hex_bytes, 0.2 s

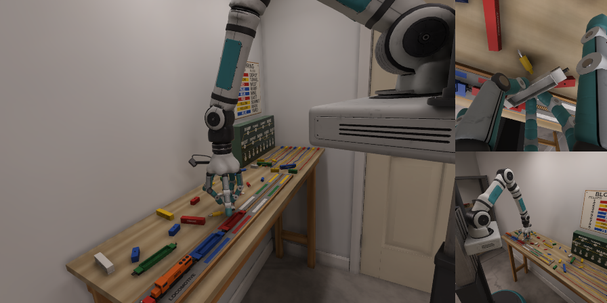R -34 314 666, -3 100 -2, 92 3 40, 21, tips 0 -18 147, 104 -34 137, 11 14 147, -11 15 147, -103 -34 137. Base. Camera 370, -2 24 97, 100 9 0

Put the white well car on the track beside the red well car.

7F79B28058237D0C2EF74800800800800800800800800800800800800800800800800800800
